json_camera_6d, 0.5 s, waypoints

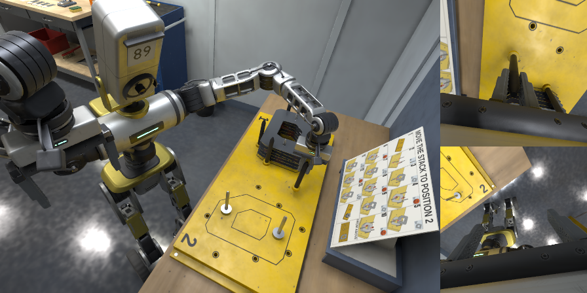R -238 58 423, -4 71 70, -74 45 -50, 110. L 300 80 877, -4 71 71, -89 -35 29, 18. Base. Camera 814, 4 -71 -70
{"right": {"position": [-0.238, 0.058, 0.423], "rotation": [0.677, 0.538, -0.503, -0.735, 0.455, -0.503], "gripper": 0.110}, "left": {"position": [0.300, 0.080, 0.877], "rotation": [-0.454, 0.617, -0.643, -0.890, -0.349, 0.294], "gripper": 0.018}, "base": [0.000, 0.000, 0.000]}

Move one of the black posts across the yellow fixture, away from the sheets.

{"right": {"position": [-0.239, 0.057, 0.423], "rotation": [0.677, 0.537, -0.504, -0.735, 0.455, -0.503], "gripper": 0.110}, "left": {"position": [0.232, 0.119, 0.837], "rotation": [-0.454, 0.615, -0.644, -0.890, -0.351, 0.292], "gripper": 0.000}, "base": [0.000, 0.000, 0.000]}
